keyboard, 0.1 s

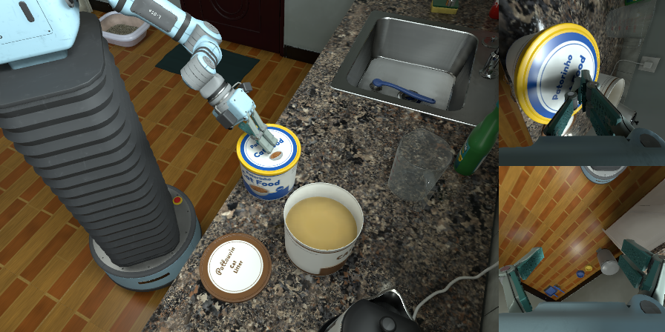R -622 586 247, 0 100 0, 95 0 31, 120. L 7 652 583, 64 70 -32, 63 -72 -29, 0. Camera 1713, -4 78 62, 100 6 0

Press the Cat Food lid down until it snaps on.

L> f2
